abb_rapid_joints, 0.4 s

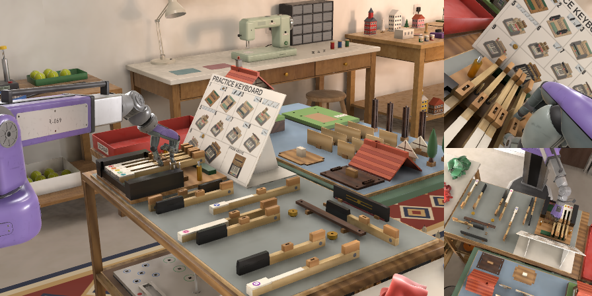R joints -40 81 124 -27 -53 45, 616 409 73, 0 -2 -100, 100 10 0, 7, tips 16 26 122, 16 65 123, 7 32 70, -8 29 64, -17 31 56. Torso joints 687. Base. Camera -21 -1326 714, 41 86 -31, 90 -44 -4
MoveAbsJ [-40.2,81.2,124.2,-26.6,-52.9,45.1], vmax, fine, tool0;
g_MoveTo 7.5;
Set_thumb [16.2,26.1,122.0];
Set_index [15.5,65.1,122.6];
Set_middle [6.9,32.1,70.2];
Set_ring [-7.9,28.5,64.4];
Set_little [-17.2,30.9,56.3];
Set_torso [686.9];
Set_base [0.0,0.0,0.0];

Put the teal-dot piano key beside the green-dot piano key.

MoveAbsJ [-40.3,81.1,124.1,-26.7,-52.8,45.1], vmax, fine, tool0;
g_MoveTo 22.3;
Set_thumb [15.2,16.8,122.0];
Set_index [14.5,74.2,122.8];
Set_middle [6.9,34.1,81.3];
Set_ring [-7.8,29.5,70.6];
Set_little [-17.1,30.9,64.4];
Set_base [-0.2,0.2,0.0];
